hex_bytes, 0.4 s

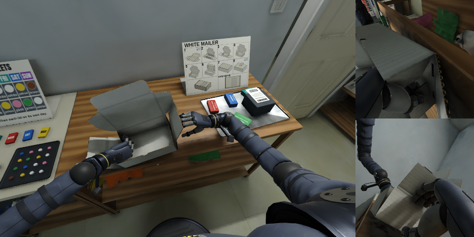R 12 532 373, -85 49 -20, -48 -87 -11, 52, tips 15 12 124, 21 81 125, 4 77 124, -13 82 122, -27 83 110. L -237 595 350, -20 47 86, -98 -13 -16, 0, tips 17 -37 125, 21 -52 126, 4 -47 122, -12 -43 119, -27 -48 109. Base. Head -14 50. Camera 636, 0 77 64, 100 0 0

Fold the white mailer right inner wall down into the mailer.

80480180B8008008006898008008008008008007FE83880D800800800800800800800800800800800800FFF800800800800800800800800800800800800800800800800800800800800
